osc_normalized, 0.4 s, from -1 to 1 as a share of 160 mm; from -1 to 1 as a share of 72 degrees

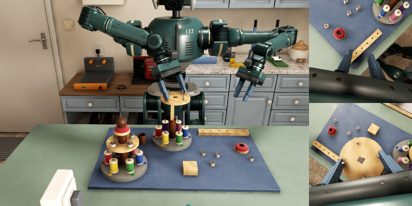R 480 -18 245, 36 35 -87, 70 -71 0, 86. L 384 264 189, 27 -39 -88, -82 -57 0, 38. Base. Camera 1435 -65 643, -91 -3 -42, -3 100 -1

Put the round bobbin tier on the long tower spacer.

[-0.186, -0.043, -0.109, 0.001, -0.004, -0.001, -0.39, 0.000, 0.000, 0.000, 0.000, 0.000, 0.000, 0.30, 0.000, 0.000, 0.000]
